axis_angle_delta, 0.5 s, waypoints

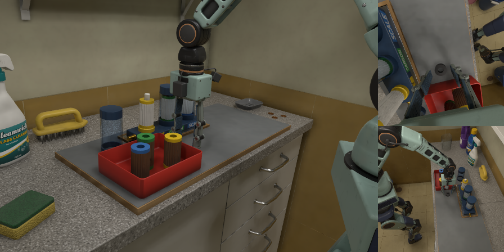R 454 -200 929, -1 -1 -100, -91 41 1, 58. Base. Camera 244 553 1268, 25 -90 -36, -95 -29 7

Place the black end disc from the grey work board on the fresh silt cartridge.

position: -0.1 -0.1 -1.5; rotation: -0.14 0.11 -0.98 0.6
base: 0.0 0.0 0.0
